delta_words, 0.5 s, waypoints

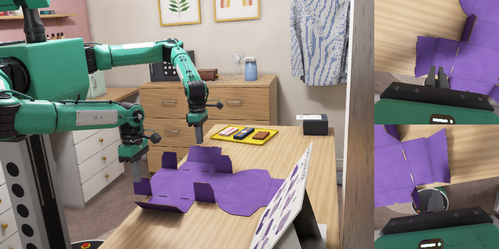R -196 474 1056, 0 100 0, -35 0 -94, 0. L 13 480 1395, 1 100 0, -35 0 -94, 8. Base. Camera 586, -2 28 96, 100 8 0

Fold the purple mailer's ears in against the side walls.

R left 49 down 10 away 97 tipaway 0 L left 21 down 34 near 58 tipaway 0 open 66 B500500500
